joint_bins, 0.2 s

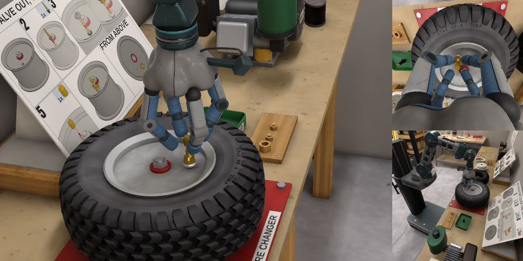R joints 15 -27 20 95 0 65 -35, 609 40 184, 0 0 -100, 68 74 0, 30, tips 0 -24 158, 25 0 157, 0 24 157, -24 0 157. Torso joints 588. Camera 201 777 734, 39 -74 -54, -90 -43 -7

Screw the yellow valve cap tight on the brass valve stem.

129 127 128 128 127 128 118 47 128 128 128 128 128 128 128 128 128 128 128 128 128
